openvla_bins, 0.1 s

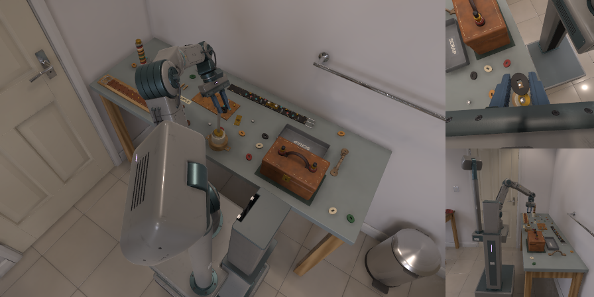R 4 -159 1141, 37 84 38, -78 51 -37, 27. Base. Camera 1118, 3 -57 -82

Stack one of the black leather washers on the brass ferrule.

126 127 130 128 128 128 40 128 128 128
